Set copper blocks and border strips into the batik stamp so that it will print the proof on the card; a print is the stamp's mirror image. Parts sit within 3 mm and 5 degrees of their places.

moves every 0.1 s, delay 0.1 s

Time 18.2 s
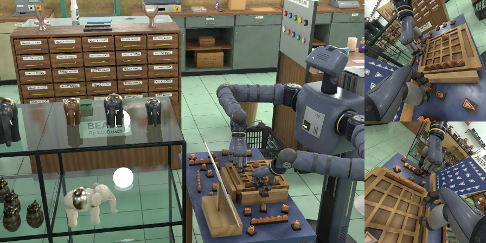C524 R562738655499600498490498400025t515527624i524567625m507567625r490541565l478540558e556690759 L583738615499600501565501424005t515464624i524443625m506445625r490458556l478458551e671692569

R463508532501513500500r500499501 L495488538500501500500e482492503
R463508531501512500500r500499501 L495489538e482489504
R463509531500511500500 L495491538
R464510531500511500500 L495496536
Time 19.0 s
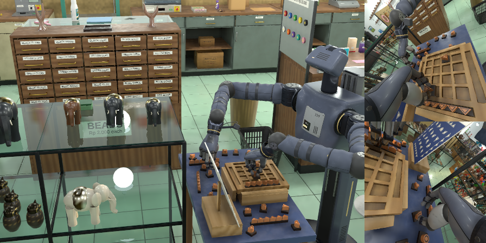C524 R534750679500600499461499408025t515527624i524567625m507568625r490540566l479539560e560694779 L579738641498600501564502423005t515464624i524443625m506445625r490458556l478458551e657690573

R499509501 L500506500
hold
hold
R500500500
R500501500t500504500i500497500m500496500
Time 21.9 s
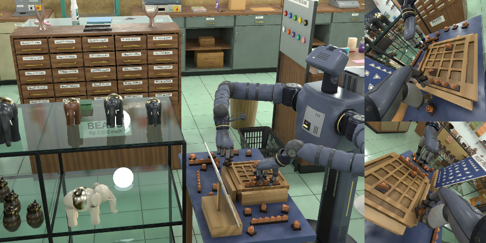C524 R555737669500600498521499402008t516531624i525556626m506553625r490541557l478541552e558692771 L590739622498600502584503446022t515472625i524434625m507434626r490459564l478460558e682690568

R524497488500482500500i498493497r499501499l500501499 L517508471499482499500r500501501l501500501
R524496488500483500500 L517509471500482499500r500501501
R525497489500483500500 L516509472500483500500
R525497488500482499500 L516508471499483500500l500501501
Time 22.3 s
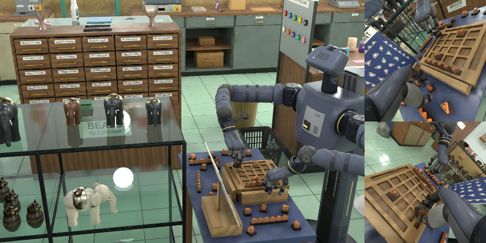C524 R565736664500600498546499411008t516531624i525556625m506552625r490542556l478542551e556693763 L597742609498600501595502470022t515472624i524434625m507434626r490460566l479460559e695691569

R526497487500482499500e498500477 L517508471499483499500
R528497487500483500500 L518509469500482499500
R530497486500483500500 L519510467500483499500
R531500485500483500500 L520511465499484499500
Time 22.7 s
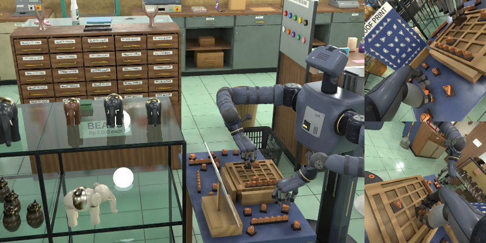C524 R577735659500600498568499426008t516531624i525556625m506552625r489542556l478542551e556694752 L604746596499600501600501496022t515472624i524434625m507434626r490460566l479461560e707692571

R530506485500485499500 L519512466499486499500
R521511490500490499500 L513511476500491499500
R509512496500495500500 L507510487500495500500
R502508500 L503506495
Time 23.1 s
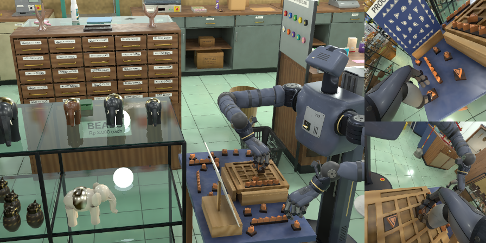C524 R588738653501600499581498441008t516531624i525556625m506552625r489542556l478542551e556697743 L611751584500600500599500513022t515472624i524434625m507434626r490460566l479461560e714692573

hold
hold
R500500500
R500500499500499500500 L499502500t500496500i500504500m500505500
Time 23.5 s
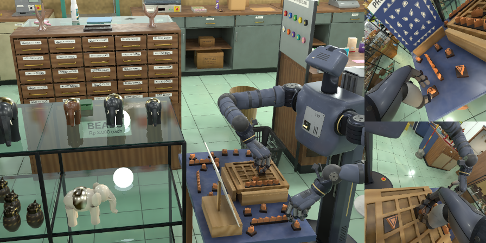C524 R588739653501600499581498441008t516531624i525556625m506552625r489542556l478542551e556697743 L612752583499600500599500514022t515472624i524434625m507434626r490460566l479461560e714692573

R500501499500495502500 L499508501t500495500i500505500m500506500
R501502499500493503500e501496492 L500514501500499500500t500495500i500505500m500506499
R502503499500495503500 L501512500t500496500i500505500m500506499
R501504500 L501507500t500496500i500505500m500506500
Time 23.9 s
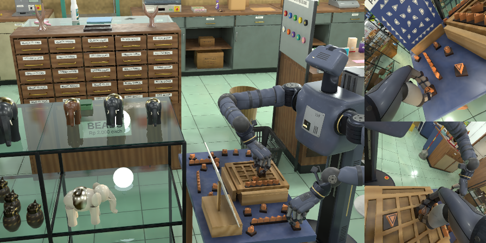C524 R588740653498600499585501447008t516531624i525556625m506552625r489542556l478542551e557696741 L612757583499600500599501515012t515467625i524440625m507441625r490460566l479461560e713691573

R500505501 Lt500501500i500505500m499500500
R499505500 Lt500497499i499501499m499501499
R500506500 L500500500t500492497i499502498m500502498r500500499l500499499
R500506500 Lt501489497i499502499m500504499r500500497l501500497
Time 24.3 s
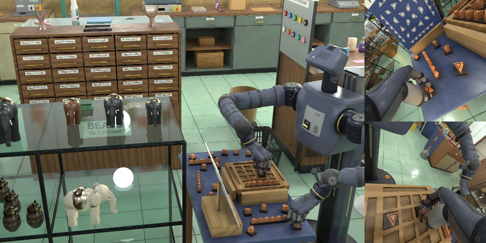C524 R588742653498600499585501447008t516531624i525556625m506552625r489542556l478542551e557698741 L612757583500600500599500515010t515467624i524442625m506442625r490460566l479461560e713692573

R500504500 Lt501492498m500503499
Lt501492498i499504499m500504498r500500497l501500497
Lt501493498r500500497l501500497
hold
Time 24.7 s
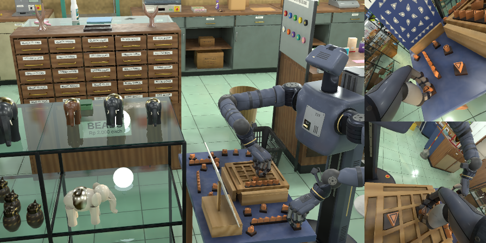C524 R588743653498600499585501447008t516531624i525555625m506552625r489542556l478542551e557698741 L612757583499600500599501515009t515465624i524441625m507442625r490460562l479461556e713691573

Rt499509497i498494498m500497498r500501500 Lr500500497l500500498
R500500500t500503499i499498499m500499499r500501500 L500495500
R500499500t500499500i500501500m500501500r500499500 L499489501r500499497l500499498
Rt500498500i500502500m500502500r500499500 L495482507
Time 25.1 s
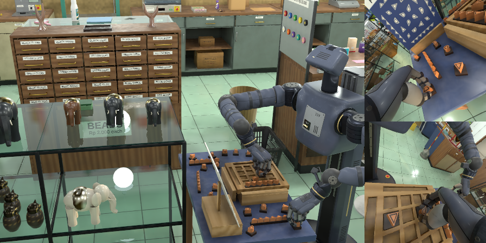C524 R588743653498600499585501447010t516530624i525556625m506553625r490543556l478542551e557698741 L612755583499600500599501515009t515466624i524441625m507442625r490460559l479461553e714691573

Rt500497500i500503500m500503500 L490477514
Rt500496500i500504500m500505500 L485479523r499499499l500499499
R500497500t500494500i500510500m500514500r500499502l501498503 L481482529
R500490500500499500500t500498500i499509500m500513500r500499506l500499503 L480486532
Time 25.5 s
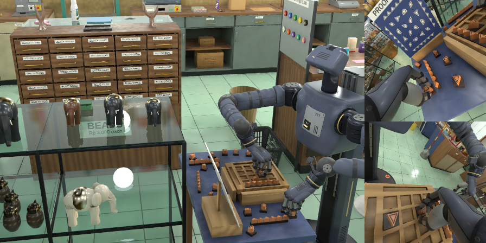C524 R588742653498600499585501447020t516525624i525562626m506559625r490542556l478542551e557698741 L606747592499600500599501515009t515466624i524442625m507442625r490459557l479459552e707691571

R499483504500498500500t500501500i499505500m500508500l501498506e499496499 L479487532r500498499l500499499e466497493
R495481519500494500500m500501500l500499504e497490515 L480488532
R491485536500490500500t499502500i500499500r500500502e497492526 L479487531
R488493545500487500500r500500502l500500502e498498533 L479487533e460496498
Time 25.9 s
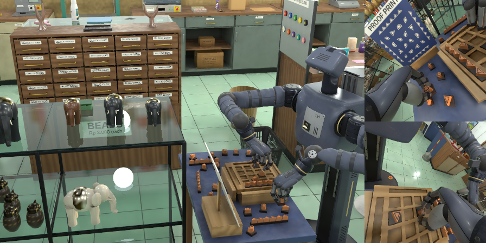C524 R586735660497600498589502455026t516526624i524567625m506567625r490541562l478540557e556695747 L597741606500600500599500515009t515466624i524442625m507442625r490457556l478458551e691689568

R488503549500484499500m501500500r500500502e500505533 L479487533500500501500e461498501
R488508548501483499500r500500502l501500502e501507532 L480489532
R489507546501482499500r500500502e502503529 L479487531
R489507546501482500500 L480488532
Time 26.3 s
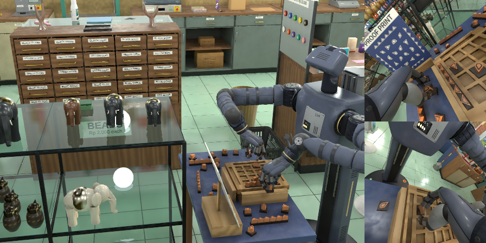C524 R581737681499600498598501478025t515527624i524567625m507567625r490541565l479540559e556697761 L588736620499600500599501515009t515466624i524442625m507442625r490457556l478458551e673688569

R489507545501481500500r500500501 L480487533
R489507544502481500500 L479487532
R489507544502482500500 L479488532500500501500
R489508545501482500500e507500526 L479488532e461489517
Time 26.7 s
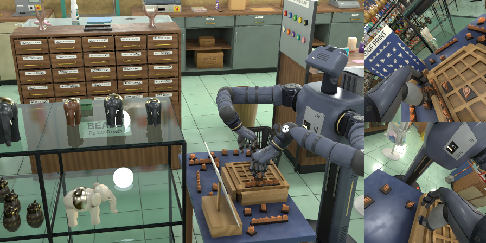C524 R576740700499600498600501505025t515527624i524567625m507567625r490541565l479540559e559698773 L579730634498600500599502515009t515466624i524442625m507442625r490457556l478458551e655685574

R489508546501482500500e508499526 L480490532
R488507547501482500500e510500529 L481500531
R488509548501483500500e511495529 L482510528
R489515545501485500500e512492529 L487520518
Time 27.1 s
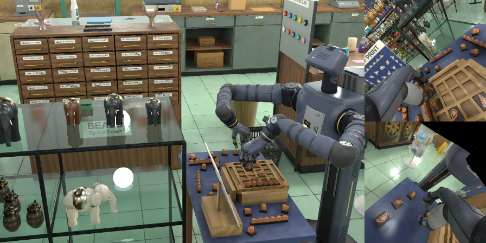C524 R571743721499600498595501531025t515527624i524567625m507567625r490541565l479540559e563697786 L570730647498600500599502515009t515466624i524442625m507442625r490457556l478458551e640683582

R490520540501487500500e512497525 L494526509
R494520525501492500500 L499521503500500501500
R498517510501496500500 L500513501
R499510502501498500500 L500506500
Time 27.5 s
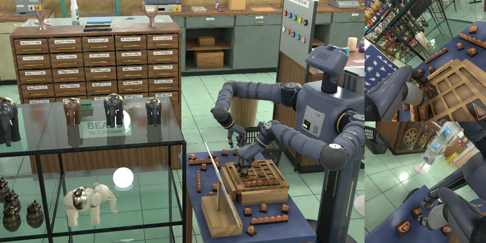C524 R569751732500600499590501543025t515527624i524567625m507567625r490541565l479540559e567697793 L569739650498600500599502516009t515466624i524442625m507442625r490457556l478458551e637688584

hold
hold
hold
hold
R501508500t500504500i500495500m500496500 L500501499499501499500
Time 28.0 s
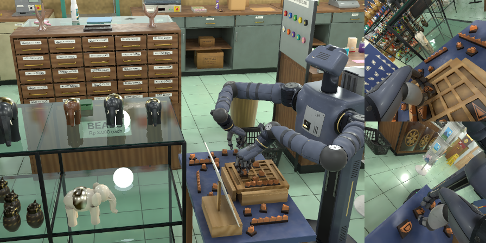C524 R568752732500600500590501544025t515527624i524567625m507567625r490541565l479540559e566698793 L569739650498600500599502516009t515466624i524442625m507442625r490457556l478458551e637688584

R502515500500501500500t500505500 L501503499499501498500
R502513500t500505500i500494500m500495500 L501506499500501498500
R501507500t500505500i500494500m500495500 L500507500
Rt500505500i500494500m500495500 L500507500
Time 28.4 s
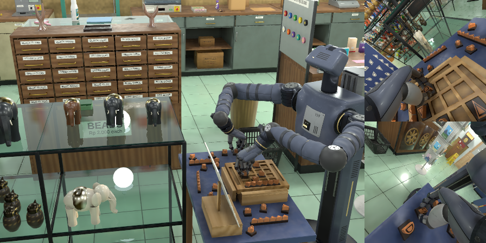C524 R569757732500600500590500543013t515532624i524560626m507561625r490541565l479540559e567700793 L569741650500600499599500514009t516466624i524442625m507443625r490457556l478458551e637689584

Rt500505500i500494500m500495500 L500507500
Rt500501500i500494500m500495500 Lt500492498m499503499
Rt500503499i499498499m499499499 Li500503499
Rt501508497i499497498m499498498r500500499l500500499
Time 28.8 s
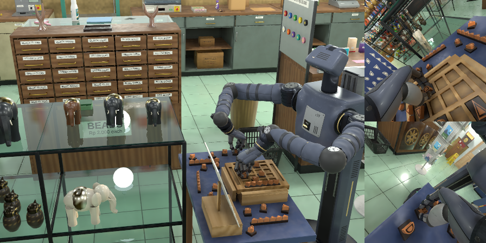C524 R569757732500600500590501543008t515533625i524555626m507558626r490541565l479540559e567700793 L569743650500600499599500514009t515466624i524442625m506442625r490457556l478458551e637690584

Rt502514496i498497498m499497498r500500497l500500497
R500499500i499496498m500495498 Lt500495498m500503499
R501492499500501500500t501511497i499495498m500494498r500500497l501501498 L500499499t500498500i500501500m500501500
R502485495500503500500i499494498r500500497l501501498 Lt500501500i500499500m500499500
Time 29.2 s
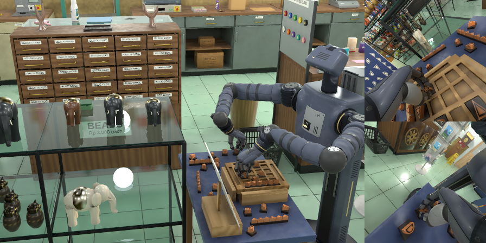C524 R569756732500600500590501543005t515537624i524556625m506559625r490541562l479540556e567700793 L569743650500600499599500514009t515466624i524441625m506442625r490457556l478458551e637690584

R508481482500509500500l501501498 L500498500t500502500i500498500m500498500
R514481470500514500500r500500497l500500498 L500498500t500503500i500496500m500496500
R515483467500517499500e492496485 L500496500t500504500i500495500m500495500
R514486468500518499500t500510496i499495498m500494497r500501497l500500498e493494487 L500493500t500504500i500495500m500495500r500501502l501502502
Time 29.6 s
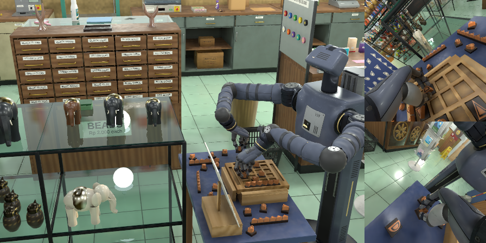C524 R574748722500600500597500526005t515536624i524555625m506559625r490541559l479540554e564698788 L569742649500600499599500514016t515469625i524437625m506438625r490457556l478458551e637689584

R514488471500518500500 L496488501500499500500r500502506l501503503
R513489473500519500500 L491485501500498500500r500501505l500501504
R512490474499519499500i499496499r500501498l500501498 L482490500500497500500m500499500r500501503l500501503
R512490474499518499500 L474498500500495500500i499500500r500500502
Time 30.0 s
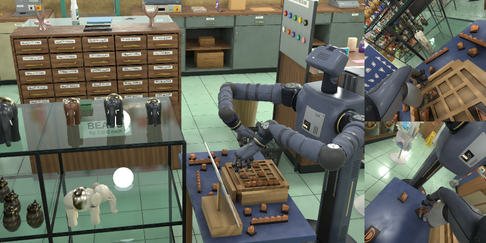C524 R579743709500600500600500498005t515536624i524555625m507558625r490542557l478541552e562697783 L565737650500600499599500517022t515472624i524434625m506435625r490459562l478460555e634687586

R511490475499518500500 L471502501500494500500r500500502l500500502
R511490475499519500500 L471503501500494500500r500500502l500500502e483500515
R512489475499519499500 L472504501500493500500r500500502e483499517
R512489475499518499500e497494493 L472505501500492501500r500500502l501500502
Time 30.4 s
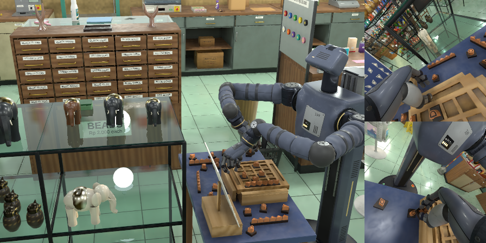C524 R584739698501600500595499470005t515536624i524555625m507558625r490542556l478542551e561695780 L552738650501600500596500526022t515472624i523434625m506435625r490459564l478461557e627687593

R512490475500518500500 L472507500500493501500
R512489473499519500500 L473509500500493501500r500501501l501500502
R514490471499519499500 L479518500500493500500r500501501l500500501
R514490470499518500500 L482520500500494501500
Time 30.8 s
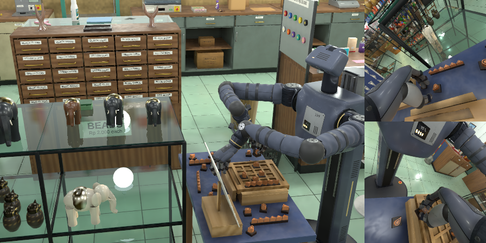C524 R590734686501600499583499445005t515536624i524555625m507558625r490542556l478542551e559692775 L541743650501600500593499537022t515472624i523434625m506435625r490460566l479461559e620690601

R514498469499517500500e495492481 L489521500500496501500
R513508471499516500500 L495519500500497501500
R509515482500511500500 L498514500
R504516493500506500500 L499508500500499500500
